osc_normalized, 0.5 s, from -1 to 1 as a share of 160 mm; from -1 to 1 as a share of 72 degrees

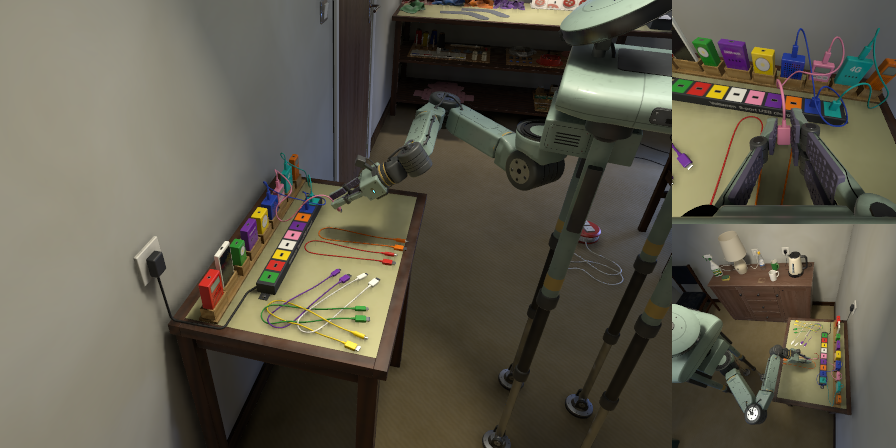R 694 225 116, 77 22 -60, 31 -95 7, 16. Base. Camera 200 1275 872, 35 -73 -58, -90 -43 0

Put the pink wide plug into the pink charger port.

[0.103, 0.411, 0.072, 0.098, -0.252, -0.055, 1.00, 0.000, 0.000, 0.000]
